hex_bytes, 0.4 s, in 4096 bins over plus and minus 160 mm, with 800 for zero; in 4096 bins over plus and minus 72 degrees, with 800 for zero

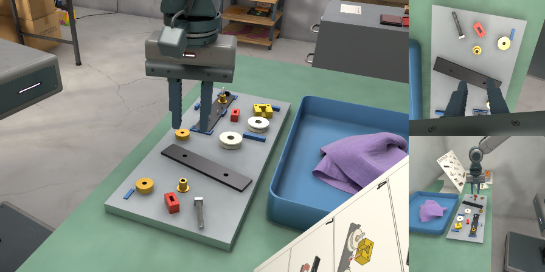R -10 282 472, 0 100 0, -99 0 13, 28. Camera 394, 2 55 84, 100 -3 0

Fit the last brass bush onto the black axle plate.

9A5837A7F8007FC7E9BF4
